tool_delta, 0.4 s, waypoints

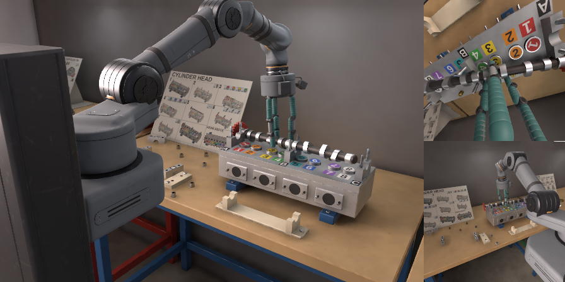R 208 388 1073, 8 99 -13, -92 12 36, 50. Base. Camera 1359, 0 34 94, 100 0 0

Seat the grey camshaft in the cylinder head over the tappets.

R501500504496498502500 B500500500
